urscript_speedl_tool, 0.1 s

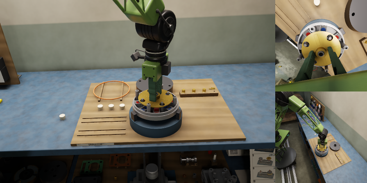R 43 426 674, -1 100 0, 41 1 91, 40. Base. Camera 538, -2 51 86, 100 4 0

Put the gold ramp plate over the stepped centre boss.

speedl(in_tool([0.000, 0.000, -0.023, 0.00, 0.00, 0.00]), a=5)
rq_move(156)
set_base([0.000, 0.000, 0.00])
